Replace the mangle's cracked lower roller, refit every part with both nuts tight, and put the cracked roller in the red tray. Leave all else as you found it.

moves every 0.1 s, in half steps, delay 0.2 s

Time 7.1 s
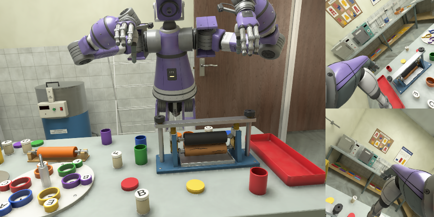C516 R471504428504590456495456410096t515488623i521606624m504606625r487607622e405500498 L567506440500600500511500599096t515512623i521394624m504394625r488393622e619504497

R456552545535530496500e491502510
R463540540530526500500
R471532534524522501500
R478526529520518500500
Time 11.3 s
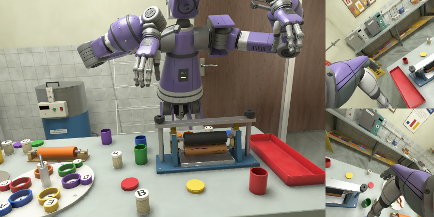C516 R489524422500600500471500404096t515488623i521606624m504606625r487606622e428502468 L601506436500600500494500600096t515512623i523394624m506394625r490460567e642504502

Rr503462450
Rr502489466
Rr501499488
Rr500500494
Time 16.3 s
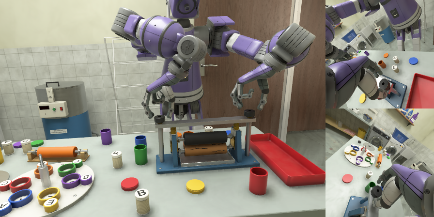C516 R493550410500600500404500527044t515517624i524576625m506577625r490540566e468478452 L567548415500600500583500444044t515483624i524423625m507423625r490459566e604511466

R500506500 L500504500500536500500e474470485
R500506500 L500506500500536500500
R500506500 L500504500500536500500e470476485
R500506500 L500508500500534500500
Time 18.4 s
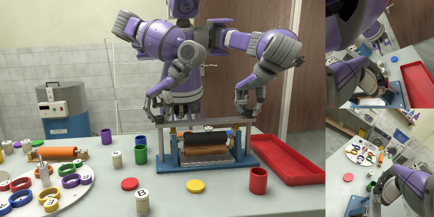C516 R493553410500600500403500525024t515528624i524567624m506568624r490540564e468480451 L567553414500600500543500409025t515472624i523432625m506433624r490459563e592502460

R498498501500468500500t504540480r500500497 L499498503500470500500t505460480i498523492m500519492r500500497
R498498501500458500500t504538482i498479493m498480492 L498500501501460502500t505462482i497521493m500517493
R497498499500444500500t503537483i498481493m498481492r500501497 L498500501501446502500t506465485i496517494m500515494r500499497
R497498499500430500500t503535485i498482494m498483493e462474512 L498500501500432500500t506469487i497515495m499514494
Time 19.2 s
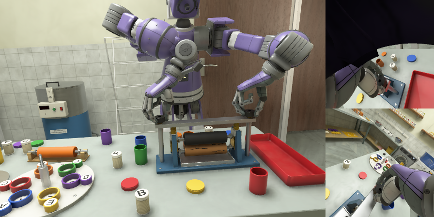C516 R494553410500600500408500460023t516528624i524565624m505567624r490541558e458473454 L567553415501600500588499452024t513472624i524433625m506435624r490458557e610506468

R497498499500392500500m500487495r500502499 L498500501501396502500t504476492i498511497m500509497r500499499
R497498499499392498500t501528489m500487495e400528547 L498500501500398500500t505472490i498513496m500511496e556488554
R497498499499396498500i498488496 L496500502500402500500t506468487i498515495m500513495
R497498499499402498500t500527490 L496500502499408503500t507467487i498516495
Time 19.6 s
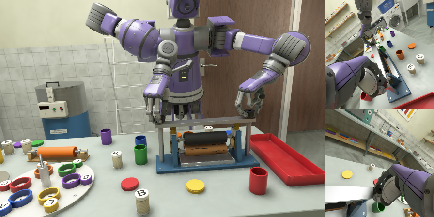C516 R493553410500600501463501407024t516527624i524566625m506567625r490542556e440472461 L567553415501600500597499525024t514473624i524433625m506435625r490457556e627508481

R497498499500412500500 L496500502499418503500t507465486i498517494m499515494e509514516
R499500498500426500500 L496498500500430500500t508466486
R499500498499434498500 L496498500500436500500t509467487i497516495
R497498497501436497500 L497498499500438500500t509469488m500514495
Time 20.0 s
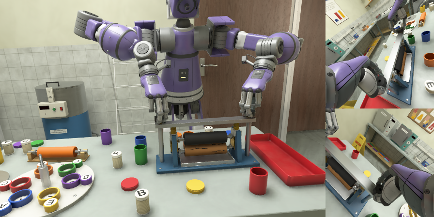C516 R493553411499600501534501406024t516528624i524566625m505567625r490544555e426475470 L567553415500600500560500580023t512473624i524434625m506435625r490457556e633507488

R498498496499440498500e492524501 L497498499499442498500t509470489i497515495m501513495
R498498496500442500500t500528489i498487496 L497500499499444498500t509471490i498515496
R498498496500440500500 L495500498499444498500t508472491m500512496
R498498496500432500500 L495500498502436499500t508473491i498514496e463508464
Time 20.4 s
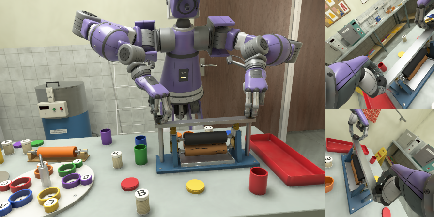C516 R493553411499600501569501428024t516527624i524566625m505567625r490544555e424476472 L567553415499600500524500597023t513473624i524433625m505435625r490457556e631510486

R498498496499422498500 L495500498502424499500t508474491m499511496
R498498496501412497500 L495500498502416499500t508476492i498513496e441504449
R500498496502402499500 L495500498501406497500t508477492m500510496
R501498497500392500500 L495500498501398497500t507478493i498513496e420492441
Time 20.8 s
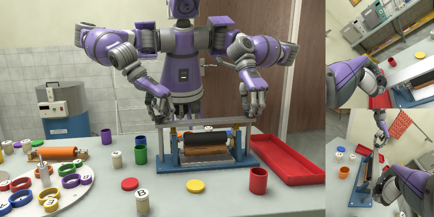C516 R493553411499600500597501475024t516527624i524566625m505567625r490544555e425486469 L567553415499600500472500596024t513473624i524433625m506435625r490457556e624512480

R501498497500392500500 L495500498502398499500m501509497e427458440
R501498497500392500500 L495500498502398499500t507477493m500510497e429420441
R501498497501390502500 L497500497501396497500e428408448
R502498499501392502500t498528489 L497500497501398497500t507475492i498515496m500512496e426424460
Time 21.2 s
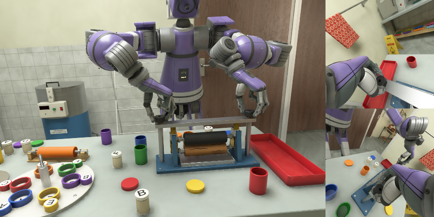C516 R493553410500600499592501538024t516528624i524566625m505567625r490544555e440492459 L567553415499600500422499562024t514473624i524433625m505434625r490457556e610509469

R502498499501392502500 L498500496501396497500e426446469
R502498499501400502500 L498500496502404499500e434464478
R503498501502420504500 L498500496500422500500e451474486
R503498501502444504500 L498500496500448500500t506476492m500511496e466482493
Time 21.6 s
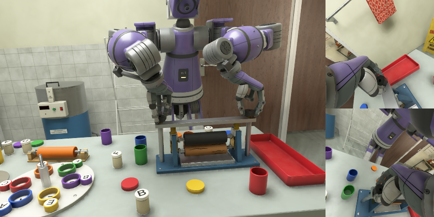C516 R493553410501600499528501596024t515528624i524566625m505568625r490544555e463494451 L567553415500600500401500483024t515472624i524432626m506434625r490457556e595494460

R503498501501472502500 L501500497500474500500
L501500497t505478492
hold
hold
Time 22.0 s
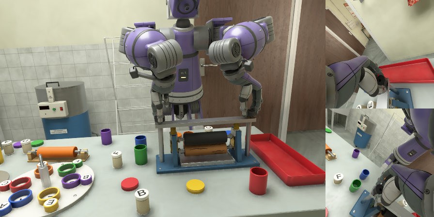C516 R493553410501600500486500599024t514528624i524565625m505567625r490544555e472493450 L566553415500600500416500445024t516472624i524432626m506434625r490457556e588490458

Lt505476492i497516495
hold
hold
Rt500517495i498492498m500491497 Lt503484496i498510498m500507498
Rt500503500i500499500m500498500 L501500497500502500500t500497500i500502500m500501500e495490498
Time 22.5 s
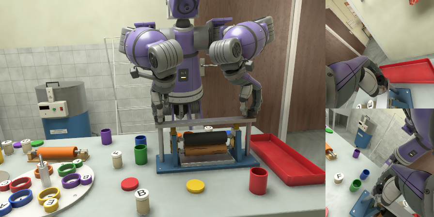C516 R493553410501600500486500599024t514528624i524565625m505567625r490544555e472493450 L566553415500600500417500445024t516472624i524432626m506434625r490457556e588490458

R503498501500502500500t500499500i500501500m500501500 Lt500501500i500499500m500499500
R503498501500506500500t500499500i500501500m500502500 L501500497500506500500t500501500i500499500m500498500
R503500501501524502500t499499500i500502500m500502500 L501500497502524499500t500502500i500498500m500498500
R502500499501546502500t500499500i500502500m500502500 L501498497501546497500t500502500i500498500m500498500
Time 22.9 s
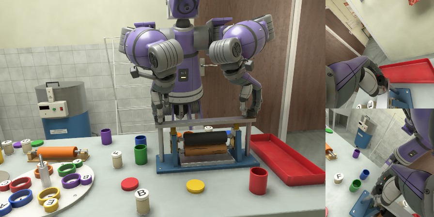C516 R493553410501600500486500599027t515526624i524566625m505568625r490544555e471493450 L566553415499600500416499445027t515474625i524431626m506433626r490457556e588488458

R500500500500574500500t500492499i500508500m500507500r500499503 L501498497499574498500t500508500i500493500m500493500r500501503
R498500501500594500500t500492500i499510500r500499505e420498512 L499498498500594500500i500493499m500491499r500501505e546468515
R498500501500602500500t500494500i499507500m501504500r500499505 L500500500500602500500i500496500r500501505
R498500501500606500500i499502500m501501500r500499505 L501500502500604500500m500498500r500501506e561468526
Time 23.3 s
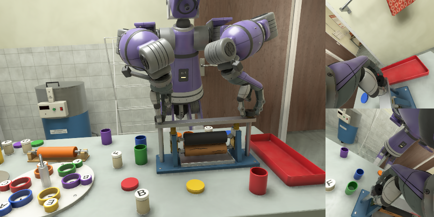C516 R493553410500600499519501598033t514523624i525571625m505572625r490543556e466494451 L567553415500600500403500476034t515477625i524427626m506429626r490457556e592486459

R498500501501608497500t501500500i500499500r500499505 L501500502500606500500i500501500r500501505
R500498500499608498500r500499504e389486550 L500498500500606500500r500501504
R501500502499606498500r500499503 L501500502500604500500e579484547
R499500503499606498500r500499502 L501500502500604500500r500501501
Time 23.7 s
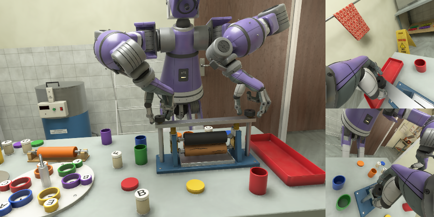C516 R493553410499600500582501557044t514517624i524577625m506576625r490542563e444493457 L567553415500600500414500550044t515482624i524423626m506423625r490459563e605479464

R499500503499598498500 L500498500500598500500e570494553
R501504502499592498500e454462539 L500502500501590502500
R500500500499582498500e478444525 L502500499501580502500
R500498500499570498500 L502498499500568500500
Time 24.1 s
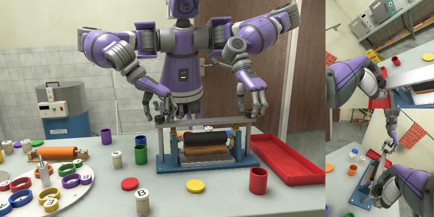C516 R493553410499600500599501485044t515517624i524577625m506576625r490540566e426488468 L566553415501600500472500596044t515483624i524424625m506424625r490460566e621477475

R501500502502560499500 L504500498500560500500
R501502502502558499500e503474503 L502502499503558501500
R501500502500560500500e493504505 L502500499501560502500
R500500500500562500500e490530502 L501498497500558500500
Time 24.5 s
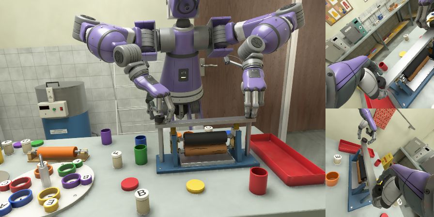C516 R493553410499600500581500441044t515517624i524577625m506576625r490540566e424477472 L566553415501600500520500598044t515483624i524424625m506424625r490460566e628477482

R499500498499564498500e496538495 L501500497500560500500e503512503
R500498496499564498500 L498500496500562500500e512550502
R501500497500566500500 L500504500500566500500e510574498
R502498499500570500500 L501500502500572500500e501578493
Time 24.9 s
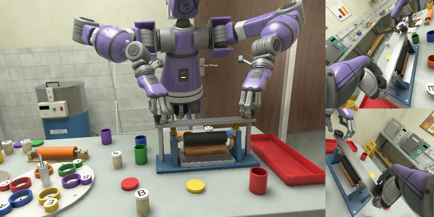C516 R493553411500600501542501409044t515517624i524577625m506576625r490540566e423481472 L566552415500600500564500577044t515483624i524424625m506424625r490460566e630477483

R500500500500580500500 L501498502500582500500e482572479
R500502500500592500500 L500502500500594500500
R501500497501602502500 L499500498498602501500
R500504500501608502500e587508450 L497502499500608500500
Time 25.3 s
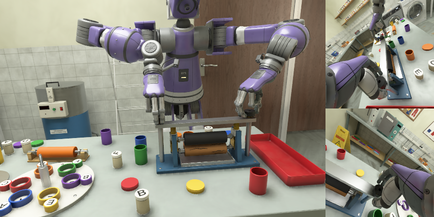C516 R493553411500600501491501400044t515517624i524577625m506576625r490540566e429482466 L567553415501600500594499535044t515483624i524424625m506424625r490460566e629492481

R500502500501606502500e587502459 L499500498500606500500
R500500500500606500500 L500500500499606498500e396492436
R501500502502606499500e580510473 L500498500499606498500
R502504504503604501500e582490478 L499500498498606496500
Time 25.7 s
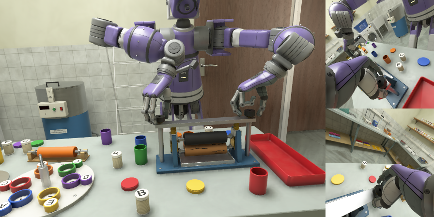C516 R493553410500600500425500434044t515517624i524577625m506576625r490540566e446483457 L567553415499600500592501460044t515483624i524424625m506424625r490460566e614498469

R500498500501606502500e582476484 L499498498498608496500
R500498500500606500500e575484487 L502498499498606496500
R502498499500596500500e558496493 L501496497498596496500e434478489
R502500499500572500500 L501500497498574494500
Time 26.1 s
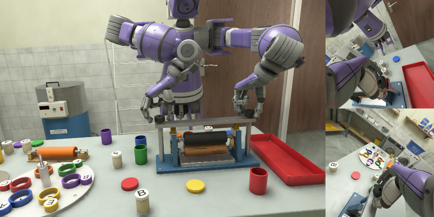C516 R493553410500600500400500506044t515517624i524577625m506576625r490540566e463482452 L566553415498600500537501407044t515483624i524424625m506424625r490460566e592496459

R500498500500544500500 L501496497498548496500
R500500500500518500500 L502498499499522498500
hold
L502500499
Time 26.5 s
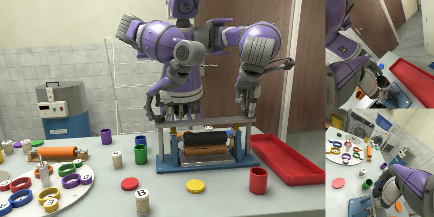C516 R493553410500600500417500556044t515517624i524577625m506576625r490540566e471483451 L566553415499600500485500401044t515483624i524424625m506424625r490460566e583493457

hold
Rt500505500i500495500m500494500 Lt500494500i500506500m500506500
R498502501t500511500i500489500m500489500 L500500500499498498500t500489500i500512500m500511500
Rt500511500i500489500m500488500 Lt500488500i500512500m500512500
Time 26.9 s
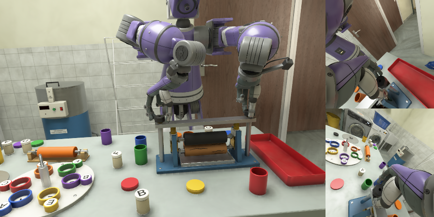C516 R493553410500600500420500560044t515517624i524576625m506576625r490540566e471484451 L567553415500600500480500402044t515482625i524424625m506424625r490460566e583493457

R500502500500498500500t500509500i500495500m500495500 Lt500495499i500502499m500502499
Rt500499500i499500500 L502502499500498500500t501490497i499504498m500502498r500499498
R500502500500498500500t500506498i499497499m500496498r500500499 L502502499t501483495i498507497m500505497r500500497
R501502502500486500500t501513496i499493498m499492496r500500497 L500500500500486500500t501489497i499506499m500504499r500500497
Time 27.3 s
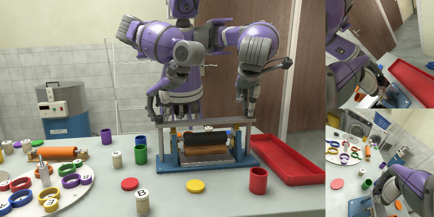C516 R493553410500600500419500559027t515525625i524567625m507567626r490540566e471484451 L567553415500600500481500402028t515475625i524432625m506433625r490460566e583493457

R501500502500466500500t501518495i499491498m499490496e492484501 L500500500500466500500r500500497
R500500500500440500500r500500497 L501500502500440500500r500500497e518502501
R500500500500414500500t499517495r500500497 L501500502500414500500r500500497
R500500500500400500500e460456513 L502500499500400500500t503489498r500500497
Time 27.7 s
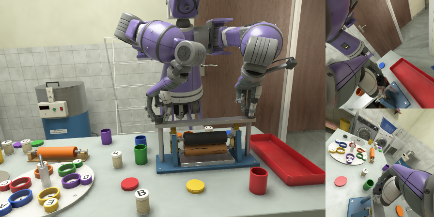C516 R493553410500600500410500544025t517526624i524566625m506566625r490540563e470482451 L567553415500600500499500400026t514473624i524432625m506433625r490460562e583494457

R500500500500396500500r500500497 L502500499500396500500t503486496i499506498m500504498r500499497
R500500500500396500500 L501500502500394500500t504485496i499507498m500505498e612494539
R500500500500394500500r500501497 L501500502498390501500t504484496r500499498
R501500502500396500500 L501498502499394503500t504483495i499509498m500507498r500499499
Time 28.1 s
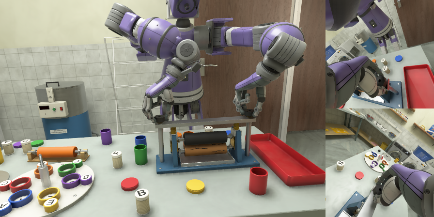C516 R493553410500600500404500472025t516526624i523566625m505566625r490540560e462474453 L567553414501600500566499424025t514473624i524433625m506433624r490459558e596494460

R498500501502396499500e412500533 L501498502499394503500r500499499e600486566
R498500501502394499500t498517496r500501498 L499498503501392502500
R498500501500396500500e404524545 L499500503499394503500e569466560
R498498501499402498500 L499498503499402503500
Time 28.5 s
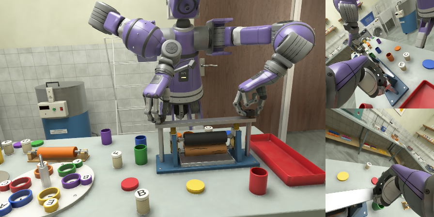C516 R493553410500600501451501413025t516526624i524566625m505566625r490541558e446471459 L567553414501600501600499493025t514473624i524433625m507434624r490458556e619492472

R498500501499420498500 L499498503498420501500e527452532
R498500501499430498500e452524531 L496500502498428501500t505483496r500499499
R497500499500436500500 L496500502498434501500
R497500499502438499500 L497498503500436500500e495458504
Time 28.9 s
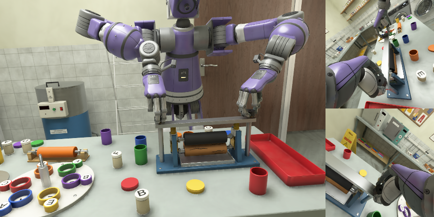C516 R493553411499600500516500401025t515527624i524566625m505567625r490542556e429474468 L567553415500600501583499556025t514473624i524433625m507434624r490458556e630484482

R497500499502440499500 L497500503500440500500e499488503
R497500499500442500500 L496500502500442500500e508522503
R499500498500440500500e493518503 L496500502498438501500e505542496
R499500498500440500500e487548501 L496500502498438501500t506482495m499506498
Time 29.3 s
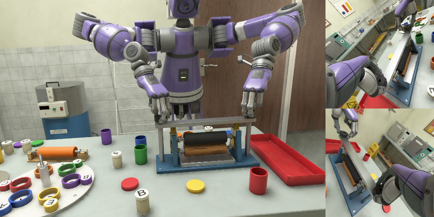C516 R493553411499600500558501419025t515527624i524566625m505567625r490542556e424476472 L567553415500600501549499587025t514473624i524433625m507434625r490457555e630477484

R497500497500438500500 L496498500498440501500
R497500499500434500500 L496498500499436498500
R499500498500422500500 L496500500499424498500
R499500498500414500500 L495500498500414500500
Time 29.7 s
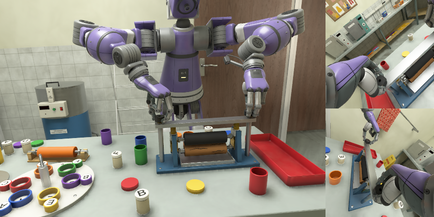C516 R493553411499600500587501452025t515526624i524566625m505567625r490542556e422482472 L567553415499600501506500600024t515473624i524433625m506434625r490457555e629482482

R499500498500406500500e554530458 L495498498500406500500
R499500498500398500500 L497498497499400498500e424502443
R499500498500394500500 L497500497499396498500e416500445
R501500497500392500500 L497498497499394498500
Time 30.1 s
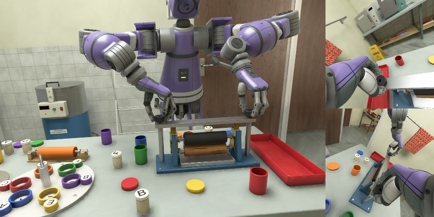C516 R493553411500600500599500514025t515527624i524566625m505567625r490542556e429491466 L567553415498600500444499583024t515473624i524433625m506434624r490457555e620484473

R502500499499390503500 L497498497499392498500e420508460
R502500499499392503500t498516495m501491497r500501500 L498500496501394497500i498510497e413486465
R502500499499392503500 L498500496502394499500e415470473
R502500499499394503500 L499500498500394500500e421480477
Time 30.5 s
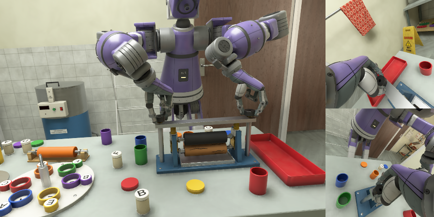C516 R493553411501600499568500574025t515526624i524566625m505567625r490542556e449494455 L567553415499600499405499530024t515473624i524433625m505434625r490457555e603485463

R502500499500414504500 L499498498499414498500e443492488
R502500499500434504500 L501498497499436498500
R502500499500460504500 L501498497500462500500
hold
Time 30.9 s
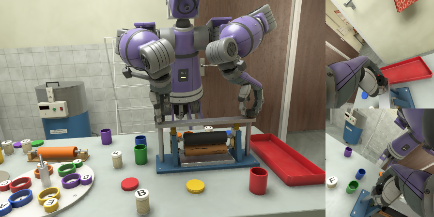C516 R493553410502600500497500600025t515526624i524566625m507567625r490543556e468494451 L567553415500600499411500454024t515473624i523432625m505434625r490457555e588481458

hold
Rt499514496i499494498m500493498 Lt504486496i499508498m500504499
Rt499505499i500498499m500497499 L501500497500502500500t501495499i500503500m500502500
R503500501499502503500t500499500i500501500m500501500 Lt500501500i500499500m500499500
R502500499499506503500t500499500i500501500 L502500499500506500500i500499500
R502500499501522502500t500499500i500502500m500502500 L502500499500524500500t500502500i500498500m500498500
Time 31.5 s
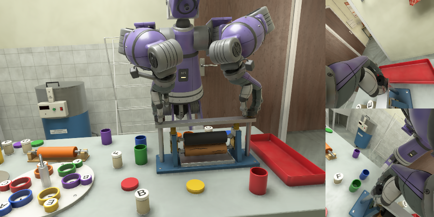C516 R493553410501600500486500599026t515526624i524566625m507567625r490543556e471493450 L566553415500600499417500445025t515473624i524432625m505434625r490457555e586483458

R502500499501546502500t499498500i500502500m500502500 L502500499500548500500t500502500i500498500m500498500e512478503
R500500500498574501500t499495500i499506500m500506500r500500501 L501500497499574498500t500506500i500495500m500495500r500501501
R497500499498594501500t500493500i499509500m500507500r500498505e419496513 L500498500500594500500t500509500i500494500m501491500r500502505
R496500500500602500500t500495500i500507500r500499505 L498500501500602500500t500506500i500496500m501493500r500502508
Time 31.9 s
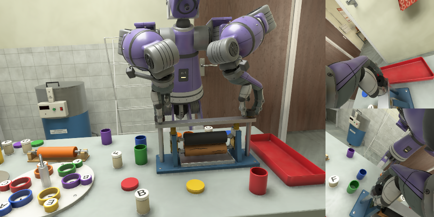C516 R494553410500600500503500600030t515523624i524569625m507569625r490543556e469494451 L567553415500600499408500460030t515476624i524429626m505431625r490457555e588480458

R498498501500608500500i500503500r500499505 L500498500500608500500i500498500r500502508e559464527
R498498501500608500500r500499505e385492542 L501500502500606500500
R498498501499608498500r500499504 L499500503500604500500r500500503
R500498500499608498500r500499503e400484556 L498500501500606500500
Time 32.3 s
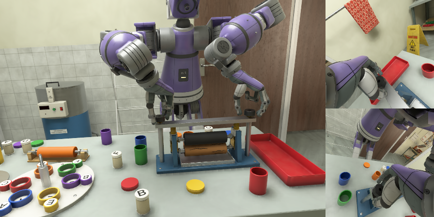C516 R493553410499600499569501573044t515517624i524577625m507576625r490542561e450494455 L567553414500600499405500532044t515483624i524424626m506423625r490459563e598473463

R500500500501604497500 L501502502500602500500r500500501e588512549
R500500500499598498500 L502498499500596500500
R500500500500594500500r500500501e454454539 L502500499501592502500e577530554
R501498502499582498500 L502498499501582502500
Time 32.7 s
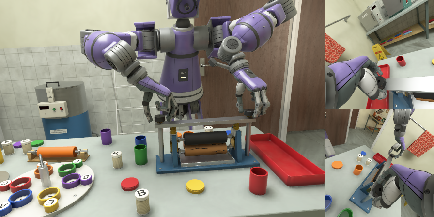C516 R493553410499600500600501503044t515517624i524576625m507576625r490540565e429491465 L566552415500600500455500589044t515483624i524424626m506423625r490459566e614471472

R498500501499572498500e488444518 L504502498500572500500
R501502502500564500500e498456510 L502502499500564500500
R501500502500562500500e500480504 L500500500501562502500
R503500501500560500500e496510502 L502500499501560502500
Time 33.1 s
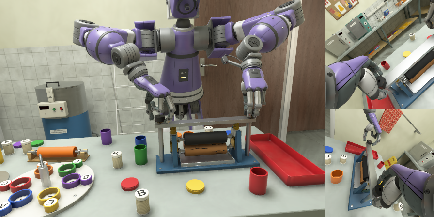C516 R493553410499600500587501450044t515517624i524576625m507576625r490540566e423481472 L567552415500600500509500600044t515483624i524424626m506423625r490460566e627475481

R499500498500560500500e494532501 L501500497500558500500e508508503
R498500496500560500500e498538496 L499500498499558498500e517538504
R498500496499564498500 L499502498500562500500e516566502
R502500499499568498500 L502502499500566500500e510578498
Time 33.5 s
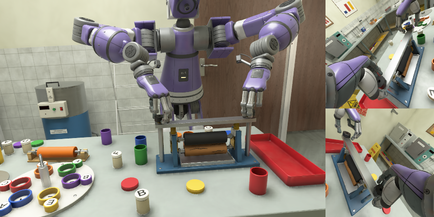C516 R493553411499600501552501415044t515517624i524576625m507576625r490540566e422481472 L567552415499600501556500583044t515483624i524424626m506423625r490460566e629474483

R502498499498570501500 L503500501500572500500e498574490
R500502500501580502500 L501502502500582500500
R500500500500594500500 L498500501500596500500
R500500500500604500500e578504449 L497498499500606500500
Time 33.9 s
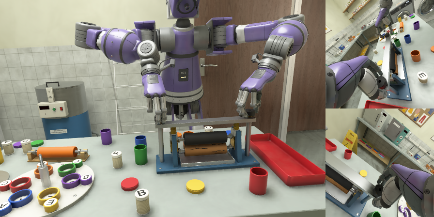C516 R493553410500600500506500400044t515517624i524576625m507576625r490540566e426484468 L567552415500600501588499548044t515483624i524424626m506423625r490460566e630488482

R500502500500606500500e588494452 L499500498500608500500
R502500499501608502500 L499502498500606500500
R500500500503606501500e585510464 L498500501500606500500e395500438
R501504502504606500500e584490473 L498502501499606498500
